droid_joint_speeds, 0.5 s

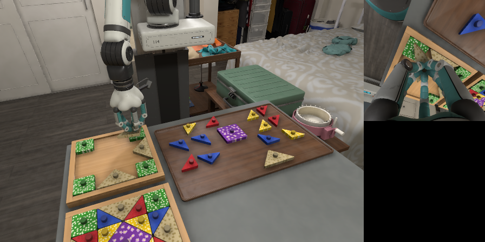R joints 26 37 115 1 28 -9, 486 -201 89, 1 1 -100, 95 -30 0, 10, tips 0 -13 146, 12 -4 146, 7 10 147, -8 11 146, -12 -4 147. Torso joints 712. Base. Camera 1124 -172 537, -80 18 -58, 25 97 -4

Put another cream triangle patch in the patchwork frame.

[0.33, 0.11, -0.13, -0.03, 0.02, 0.62, 1.00, 0.000, 0.000, 0.000, 0.000, 0.000, 0.000, 0.000, 0.000, 0.000, 0.000, 0.000, 0.000, 0.000, 0.000, 0.000, 0.000, 0.000, 0.000, 0.000]
